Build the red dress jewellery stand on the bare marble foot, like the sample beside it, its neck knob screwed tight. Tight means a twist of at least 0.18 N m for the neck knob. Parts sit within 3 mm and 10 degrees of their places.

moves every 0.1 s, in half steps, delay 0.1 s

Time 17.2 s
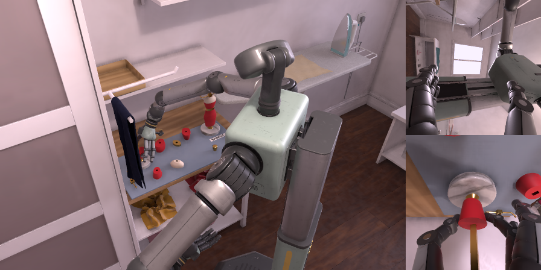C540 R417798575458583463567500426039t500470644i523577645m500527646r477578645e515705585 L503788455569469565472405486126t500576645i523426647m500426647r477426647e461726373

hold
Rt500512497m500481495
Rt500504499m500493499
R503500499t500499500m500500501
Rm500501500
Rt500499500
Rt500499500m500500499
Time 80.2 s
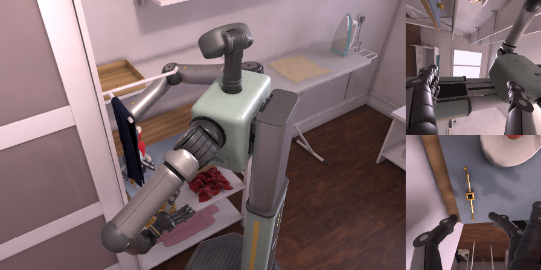C540 R415800537499600491587505549057t500462645i523602630m500536646r477602629e465696587 L477788486568469567472405485126t500576645i523426647m500426647r477426647e436726403

R485508522494498490500
hold
R503498502
hold
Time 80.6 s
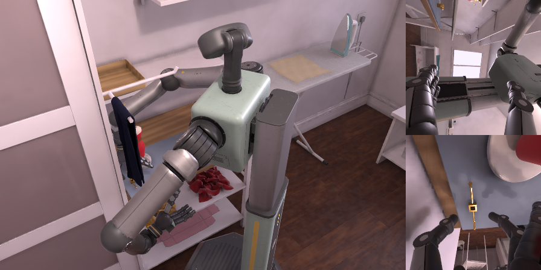C540 R411803541510598485586499551057t500462645i523602630m500536646r477602629e464698581 L477788486568469567472405485126t500576645i523426647m500426647r477426647e436726403

R502500501t500502500m500498500
R503512499t500505500m500495500
R506524497t500509500m500492500
R506528497t500505500m500495500
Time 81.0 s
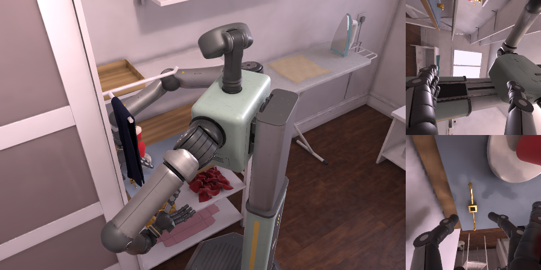C540 R411804541509599485586500551054t500463645i523602630m500535646r477602629e464699581 L477788486568469567472405485126t500576645i523426647m500426647r477426647e436726403

R504530500t500505500m500495500
R504524500t500501500m500499500
R503516499t500505499i500498501m500493499r500499501
R502506501t500502500i500501500m500499500r500500499
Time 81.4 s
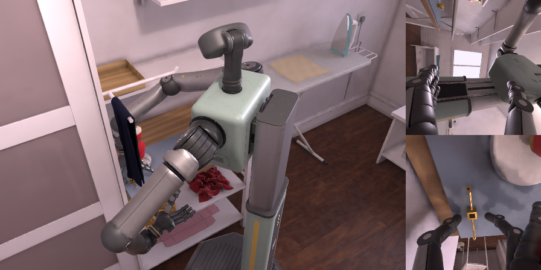C540 R411810541509598485586499551042t500469645i523602630m500529647r477602629e464703578 L477788486568469567472405485126t500576645i523426647m500426647r477426647e436726403

Rm500498500
Rt500506499i500499501m500493499r500499500
Rt500501500i500501500m500499500r500502498
Rt500505499i500498502m500494499r500503498
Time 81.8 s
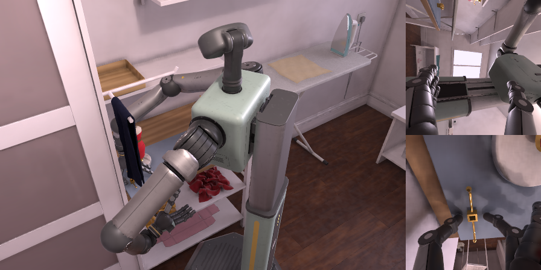C540 R411811541509599485586500551036t500472645i523602629m500525646r477599633e464704578 L477788486568469567472405485126t500576645i523426647m500426647r477426647e436726403

R502500501t500502501i500501499m500499501r500505496
R503502502t500505501m500496501
R504502500t500507501m500494501
Rt500510500m500491500
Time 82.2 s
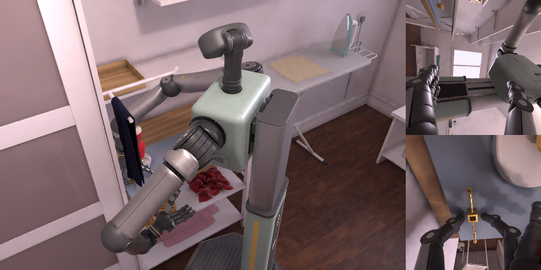C540 R411812541509599485586500551028t500475645i523602630m500521647r477602630e464704578 L477788486568469567472405485126t500576645i523426647m500426647r477426647e436726403

Rt500512500m500494500
Rt500507499m500494500
Rt500503499m500498500
Rt500507497i500498502m500490496r500499500
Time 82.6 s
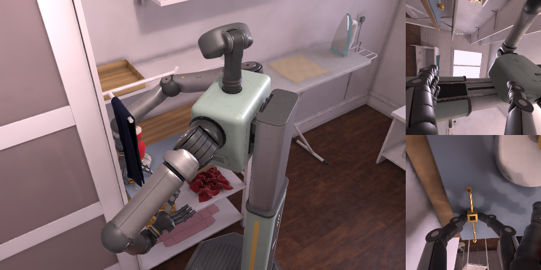C540 R410811540508599485586501551016t500480646i523602629m500515647r477602630e464704578 L477788486568469567472405485126t500576645i523426647m500426647r477426647e436726403

Rt500513495i500495504m500483492r500497503
R508500502t500517493i500494505m500479490r500494505
R508486502i500494505r500493505
R505472503i500494505r500493505
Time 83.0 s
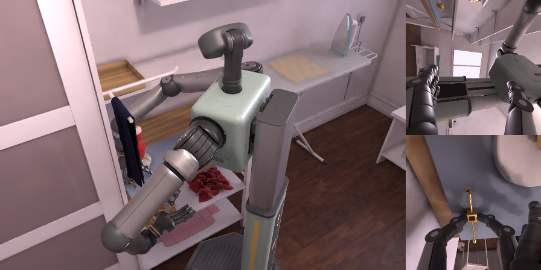C540 R411811540509599485586500551013t500481645i523598632m500513646r477598634e464704578 L477788486568469567472405485126t500576645i523426647m500426647r477426647e436727403

R502476501t500511496i500493505m500486494r500493505
R503490499t500507498i500493504m500491497r500493504
Ri500493504r500494504
Ri500493504m500490496r500495503
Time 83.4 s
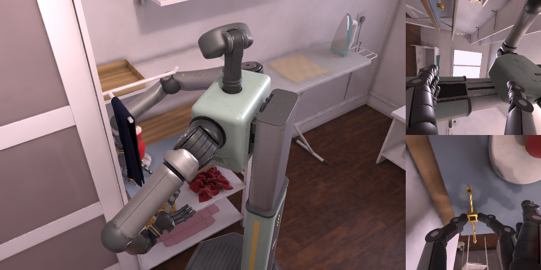C540 R411808541509599486586500551014t500482645i523589639m500514647r477587641e464701580 L477788486568469567472405485126t500576645i523426647m500426647r477426647e436726403

R508496498i500493504r500496502
R527492490505500507500i500493504r500498501
R548484484511504518500i500494503r500498501
R567474499511512525500r500498501e533500588
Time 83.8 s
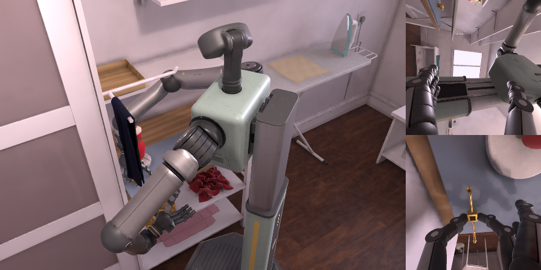C540 R415807539505599488586501551014t500482645i523582643m500514647r477583643e465701582 L477788486568469567472405485126t500576645i523426647m500426647r477426647e436726403

R573464521506518526500e549504604
R575456542500524525500
R570452556494528519500t500509497m500488495r500498501
R559446563488532514500t500510497m500485494
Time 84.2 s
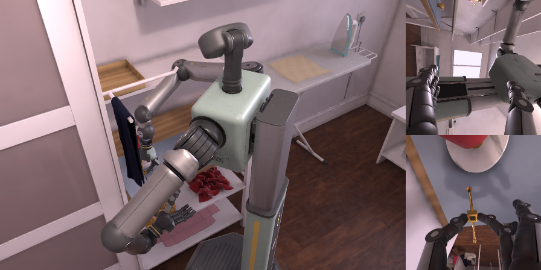C540 R430799545485599493591517537014t500482645i523579644m500514647r477582644e475700605 L477787486568469567472405485126t500576645i523426647m500426647r477426647e436726403

R548438566483536509500t500512496i500499501m500483493
R538428563482536504500t500513495m500481491
R532422557481536501500t500514494m500479490r500499500
R518414549483536497500
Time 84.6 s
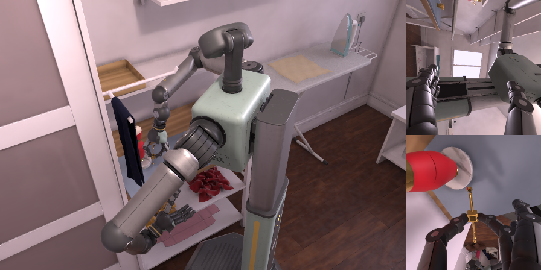C540 R439784559476596486596526509013t500482645i523578645m500513647r477580644e493695625 L477788486568469567472405485126t500576645i523426647m500426647r477426647e436726403

R508408543483538493500m500478490r500499500e550450538
R495404536484536491500r500498501e531438522
R485402531485534489500e519440511
R476408526489534487500e502448501
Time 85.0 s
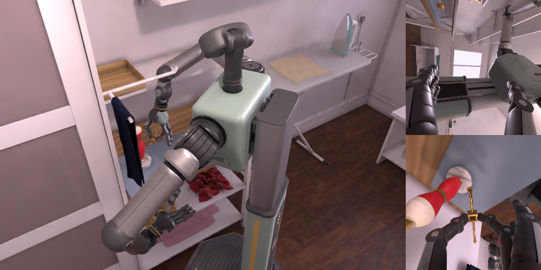C540 R439764568475595481595521479013t500483645i523578645m500513647r477578645e505684634 L477787486568469567472405485126t500576645i523426647m500426647r477426647e436726403

R466412524490534485500e485446487
R451420518493534484500e467426472
R439430514495536481500t500510497m500484493e451418456
R432462510497532480500t500506498m500490496e436440443
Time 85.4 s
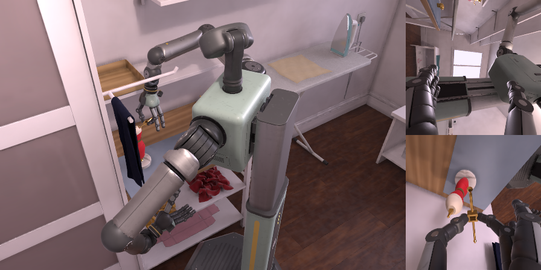C540 R430746572481596481588508453013t500483645i523578645m500513647r477577645e503671632 L477787486568469567472405485126t500576645i523426647m500426647r477426647e436726403

R431496509501528482500m500489496e432462438
R447518509503520486500e444478448
R471526507504510493500e465496469
R491522504
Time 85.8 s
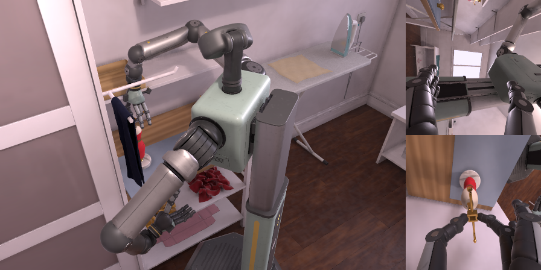C540 R417745574490598484578497437014t500482645i523578645m500514647r477577646e490661620 L477788486568469567472405485126t500576645i523426647m500426647r477426647e436727403

R502514501
R504510500i500500499r500501499
R503510499
R502506501
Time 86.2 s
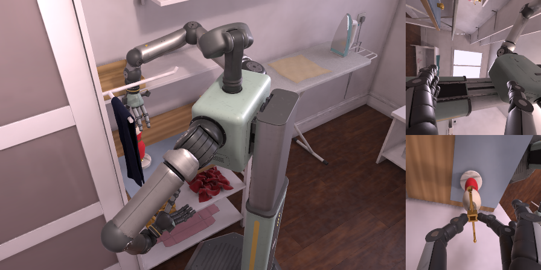C540 R416749575490598484577498437014t500482645i523577645m500514647r477578645e488662618 L477788486568469567472405485126t500576645i523426647m500426647r477426647e436726403

hold
hold
hold
R502510501497500501500
R502520501496500500500
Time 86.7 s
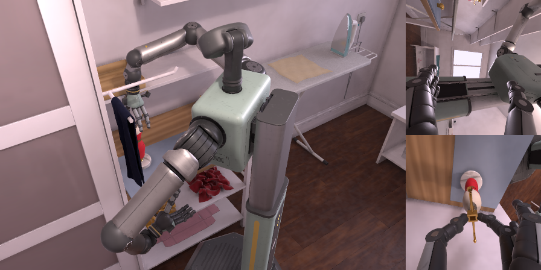C540 R416750574490598484577498437014t500482645i523578645m500514647r477578645e488663619 L477788486568469567472405485126t500576645i523426647m500426647r477426647e436726403

R503524502
R503520502
R504512500
R503502499
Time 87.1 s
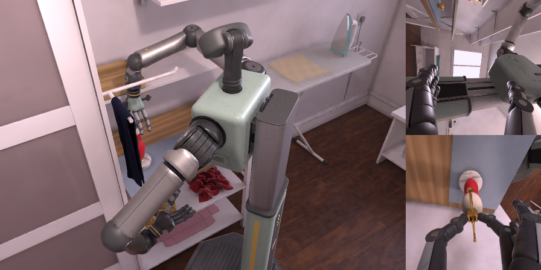C540 R416755575490598483577496437014t500482645i523578645m500514647r477578645e488666619 L477788486568469567472405485126t500576645i523426647m500426647r477426647e436726403

Rt500508497m500486494
Rt500509497m500484493
Rt500507498m500487495
Rt500502500m500496499
R503498502t500499500m500501500
Rm500501500
Rt500499500m500501500
R503500499t500499500m500501500
Rt500497500i500502499m500503500r500502499
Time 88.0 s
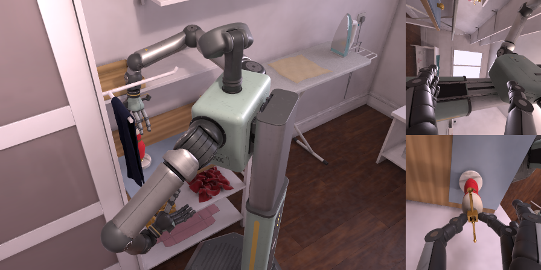C540 R416755575490598483577497437017t500481645i523578645m500516647r477578645e488666619 L477788486568469567472405485126t500576645i523426647m500426647r477426647e436727403

Rt500493500i500509496m500508500r500509495
R505496503t500491500i500516491m500510500r500516491
R516484509499500502500t500489500m500511500r500516490
R530470517498502503500t500493500i500512492r500511493
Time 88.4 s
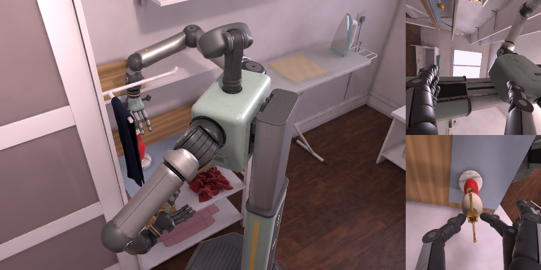C540 R416755575490598483577496437029t500475646i523586641m500522647r477586640e488666620 L477788486568469567472405485126t500576645i523426647m500426647r477426647e436726403

R550456526497502505500i500509494r500509494
R569452532496504507500t500499499i500507495r500506495
R586468530495504509500i500505496r500505496
R597494527494504510500e607510558
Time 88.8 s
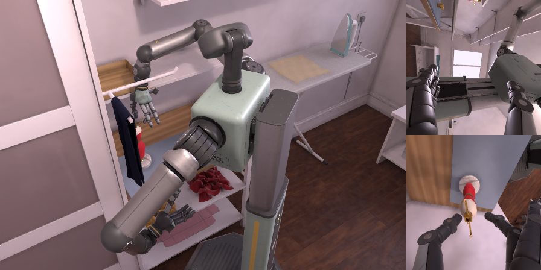C540 R426746580486597481576498435043t500469645i523600632m500529647r477600632e500663628 L477788486568469567472405485126t500576645i523426647m500426647r477426647e436726403

R594526521492504509500i500502498e604528552
R587554513491504508500e594544542
R578570512491504508500
R573576516493504508500i500502498
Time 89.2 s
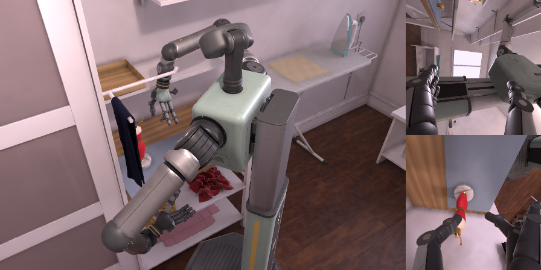C540 R446751584478595477574501433043t500469645i523601631m500530647r477603629e523669640 L477787486568470567472405485126t500576645i523426647m500426647r477426647e436726403

R571574522494504506500
R573572525493504505500i500503497
R576568527492504507500
R579566527494502506500
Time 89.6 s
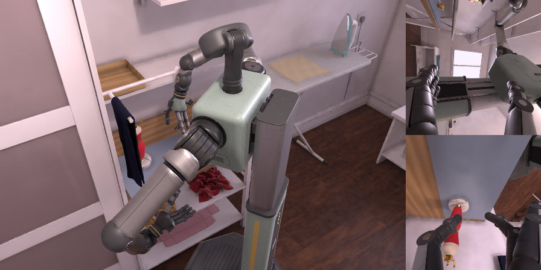C540 R461768589472592472572501430043t500469645i523600631m500530647r477603629e543680644 L477788486568470567472405485126t500576645i523426647m500426647r477426647e436727403

R584562527494502506500
R585554525494504506500
R587552524495504504500
R591550522495502504500
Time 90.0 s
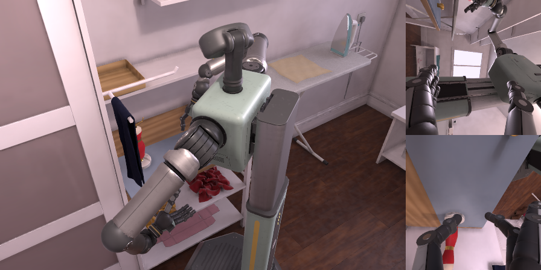C540 R479781594467589469570501429043t500469645i523600631m500530647r477603629e566687642 L477787486568470567472405485126t500576645i523426647m500426647r477426647e436727403

R591548517495504504500
R592544513495504504500
R588536511496502502500
R584526511496502502500
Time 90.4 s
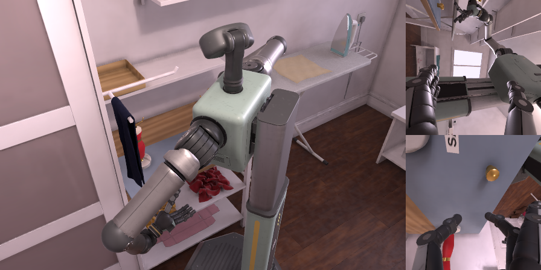C540 R499792598464587467568500427043t500469645i523600631m500530647r477603629e586687634 L477787486568470567472405485126t500576645i523426647m500426647r477426647e436727403

R569520504496502502500
R550516501
R526508499500502500500
R507502499
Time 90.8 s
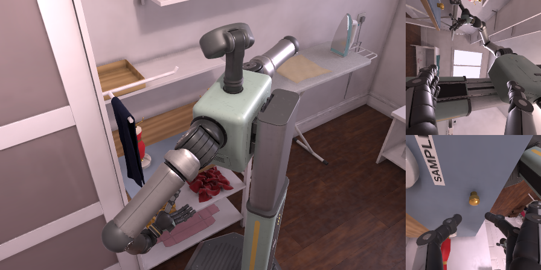C540 R514797600462586465567500426043t500469645i523600631m500530647r477603629e597684628 L477787486568470567472405485126t500576645i523426647m500426647r477426647e436727403

hold
hold
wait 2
R500498496
hold
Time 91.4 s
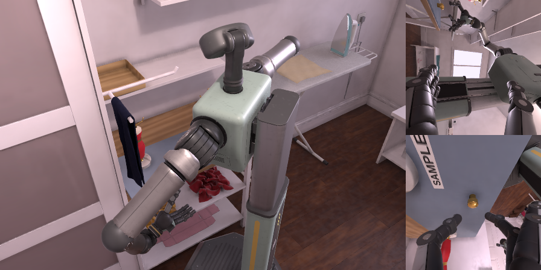C540 R515798600462586465567500426043t500469645i523600631m500530647r477603629e597684627 L477787486568470567472405485126t500576645i523426647m500426647r477426647e436727403

hold
hold
R497514494
R493528489e462508527
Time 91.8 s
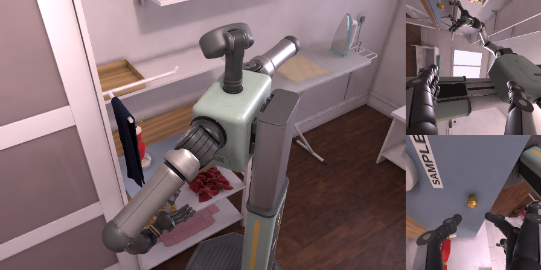C540 R514798600462586466567500426043t500469645i523600631m500530647r477603629e597684627 L477787486568470567472405485126t500576645i523426647m500426647r477426647e436727403

R491536488e453508531
R493536492e458510525
R497530494
R500522496
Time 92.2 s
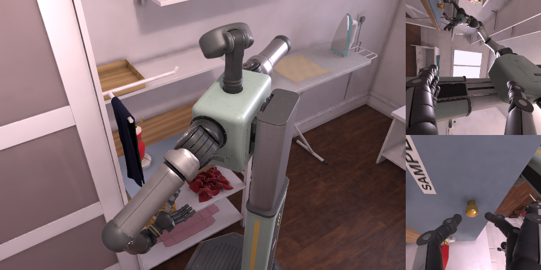C540 R513806597462586465567499426043t500469645i523600631m500530647r477603629e588686633 L477787486568470567472405485126t500576645i523426647m500426647r477426647e436727403

R502510497
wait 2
R502500501t500501500i500502498m500498499
Rt500505500m500494499
R503500499t500508500m500491500
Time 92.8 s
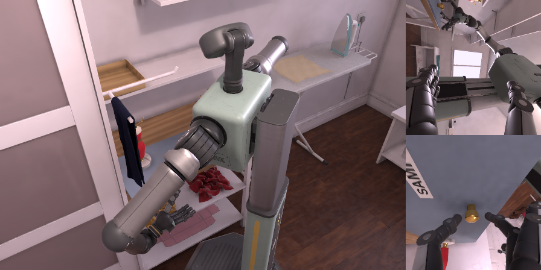C540 R513808597462586465567500426042t500469645i523600631m500529647r477603629e586687634 L477787486568470567472405485126t500576645i523426647m500426647r477426647e436727403

Rt500511500m500489500
Rt500511500i500503497m500490500
Rt500503500m500496499
Rt500506498i500501499m500491496r500498502
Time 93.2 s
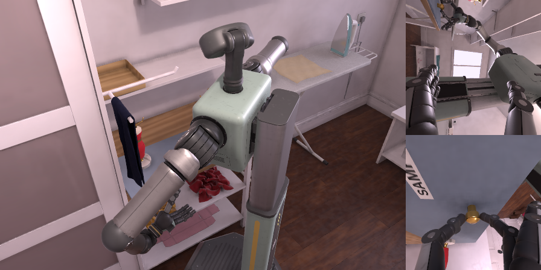C540 R513809597462586465567500426023t500478645i523599632m500519647r477603629e586687634 L477787486568470567472405485126t500576645i523426647m500426647r477426647e436727403

R501496498t500510496i500498502m500483493r500494505
R501486498t500513495i500495504m500480492r500492506
R503474499t500514495i500494505r500493505
R503480499i500494504r500494505
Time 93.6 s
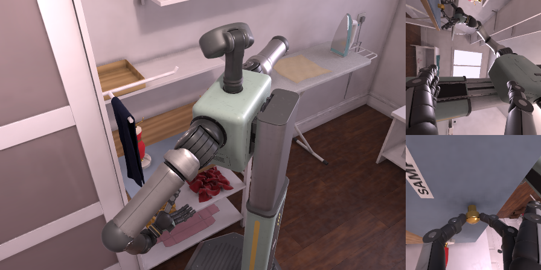C540 R513807597462586465567500426021t500479645i523596635m500518646r477597634e587686634 L477788486568470567472405485126t500576645i523426647m500426647r477426647e436727403

R501492498i500495503r500493504
Ri500497502r500493504
Rr500493504
R499494497r500493504
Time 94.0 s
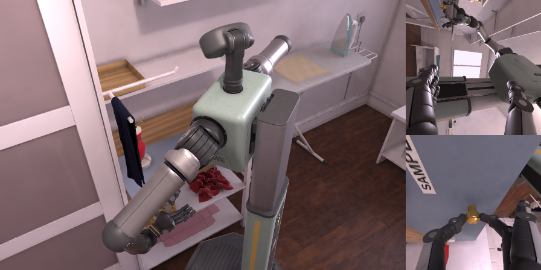C540 R513805597462586465567500426020t500479645i523586642m500517646r477588639e589685633 L477787486568470567472405485126t500576645i523426647m500426647r477426647e436727403

R491474495
R481454494r500493504
R460438489
R442430488500498500500
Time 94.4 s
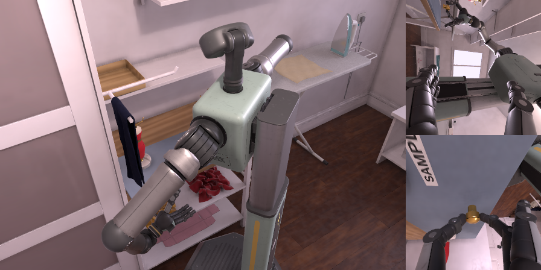C540 R511800597462586465567500426020t500479645i523586642m500517646r477582643e590684632 L477787486568470567472405485126t500576645i523426647m500426647r477426647e436727403

R427430486
R420432482
R420436480500498500500
R419436477500496500500
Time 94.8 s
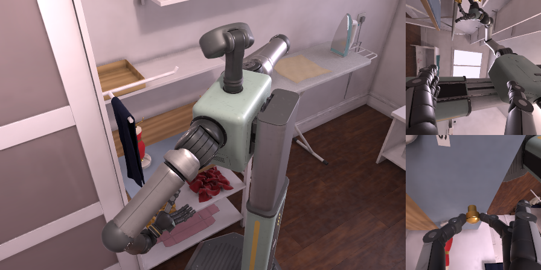C540 R496785594462586465567500426020t500479645i523587642m500517646r477579645e586685634 L477788486568469567472405485126t500576645i523426647m500426647r477426647e436727403

R419438477
R415436479500498500500
R416440482500498500500
R418444483e410492520
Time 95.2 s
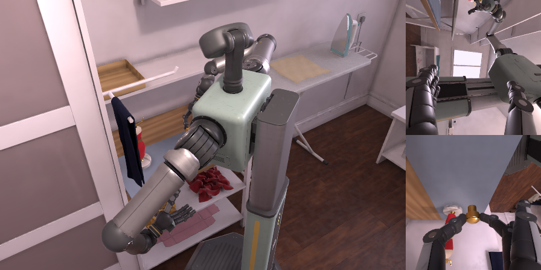C540 R477771590463586464569500428020t500479645i523587642m500517646r477579645e570687641 L477787486568469567472405485126t500576645i523426647m500426647r477426647e436727403

R419446481499498502500e408486517
R419446477499496502500
R417448476
R414446477500498500500
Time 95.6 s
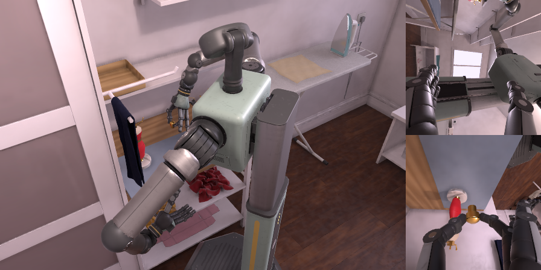C540 R458759586463585463570499429020t500479645i523587642m500517646r477579645e550685644 L477788486568469567472405485126t500576645i523426647m500426647r477426647e436727403

R413448476
R413450476502498501500
R414454474
R414458477e413476476
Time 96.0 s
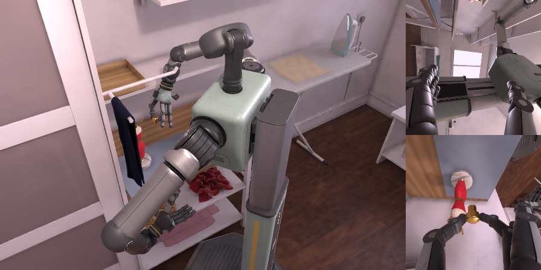C540 R439748581464586463571499430020t500479645i523587641m500517646r477579645e530681642 L477788486568469567472405485126t500576645i523426647m500426647r477426647e436727403

R421472481499498502500e424478473
R429484483
R451500486
R471508490
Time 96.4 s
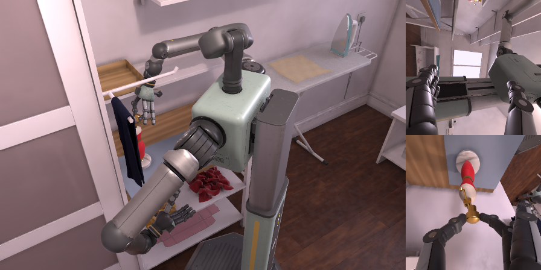C540 R420742576465586462572499431020t500479645i523587641m500517646r477579645e512676637 L477788486568469567472405485126t500576645i523426647m500426647r477426647e436727403

R489508496
hold
hold
hold
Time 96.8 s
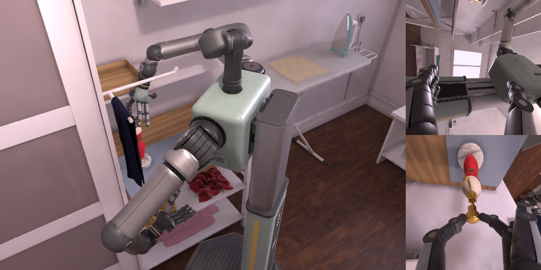C540 R416744575464585462572500431020t500479645i523587641m500517646r477579645e508677635 L477788486568469567472405485126t500576645i523426647m500426647r477426647e436727403

hold
hold
R503498502
hold
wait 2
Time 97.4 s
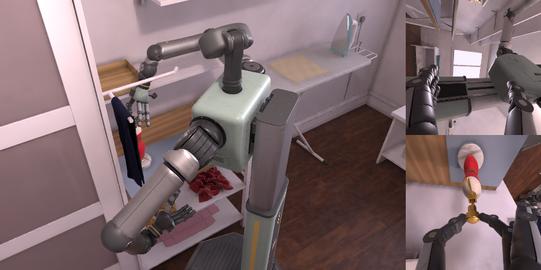C540 R416744575464585462572500431020t500479645i523587641m500517646r477579645e509677635 L477788486568469567472405485126t500576645i523426647m500426647r477426647e436727403

R504504500
R505508498
R507508499
R504506500
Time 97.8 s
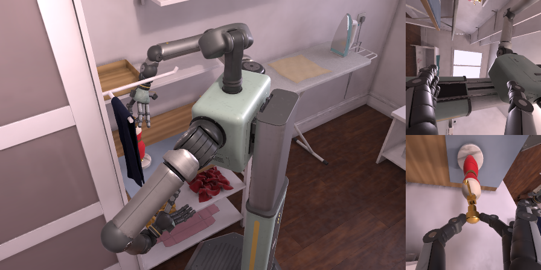C540 R417745575464585462572500431020t500479645i523587641m500517646r477579645e509678636 L477788486568469567472405485126t500576645i523426647m500426647r477426647e436727403

hold
R500502500
R499500497
R500500496
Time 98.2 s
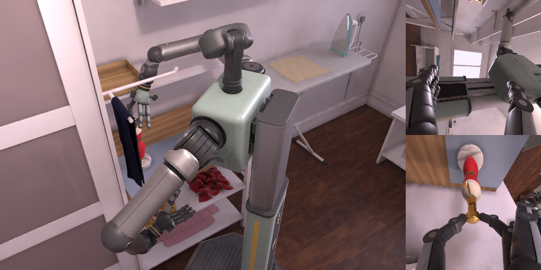C540 R417746575464585462572500431020t500479645i523587641m500517646r477579645e509678636 L477788486568469567472405485126t500576645i523426647m500426647r477426647e436727403

R504498498
R507498499
R504500500
R502500501
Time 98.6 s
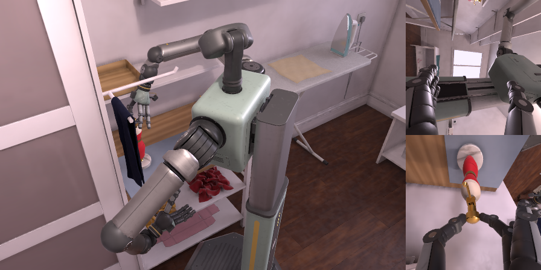C540 R417746575464585462572500431020t500479645i523587641m500517646r477579645e509678636 L477788486568469567472405485126t500576645i523426647m500426647r477426647e436727403

R502500501
hold
hold
R501500498509500492500m500483494
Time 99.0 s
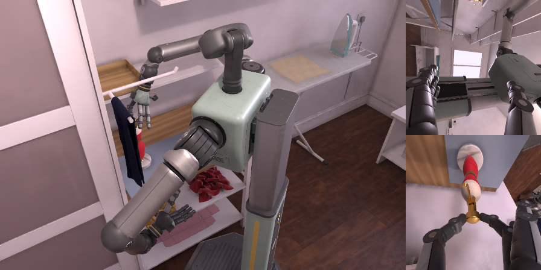C540 R417747575464585462572500431020t500479645i523587641m500517646r477579645e509679636 L477788486568469567472405485126t500576645i523426647m500426647r477426647e436727403

R499502497517500482500t500512496m500484495
R498502496521500480500m500485495
R498500496523500481500t500511496m500485495
R500500496523500481500t500511496m500486496
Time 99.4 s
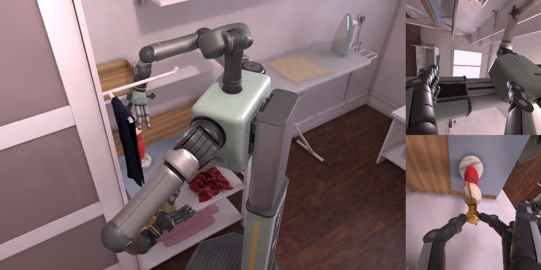C540 R416747575475593473572499431020t500479645i523587641m500518646r477579645e500674630 L477788486568469567472405485126t500576645i523426647m500426647r477426647e436727403

R500500496521500480500t500510496m500487496e441456446
R500500496520500481500e446450442
R500500496522500482500e446448433
R500500496523500481500e447454427
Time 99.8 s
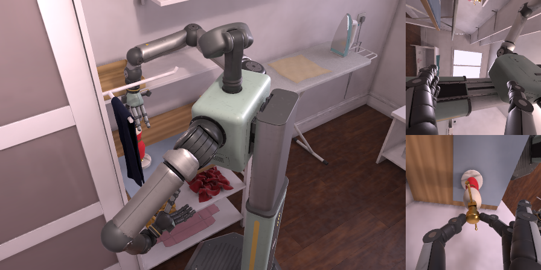C540 R416747574489599488572499431021t500479644i523587641m500518646r477579645e488665620 L477788486568469567472405485126t500576645i523426647m500426647r477426647e436726403

R499500497520500481500e450462426
R501500498511500488500
hold
hold
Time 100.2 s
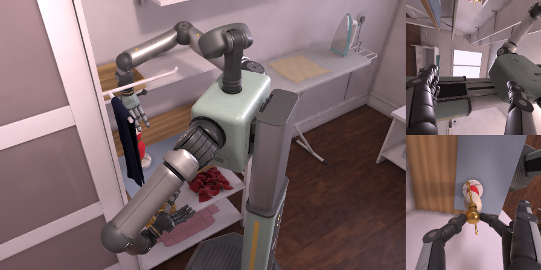C540 R416747574501600500572499430021t500479644i523587641m500518646r477579645e479657607 L477788486568469567472405485126t500576645i523426647m500426647r477426647e436726403

hold
Re498494495
R504502500
Re499490493
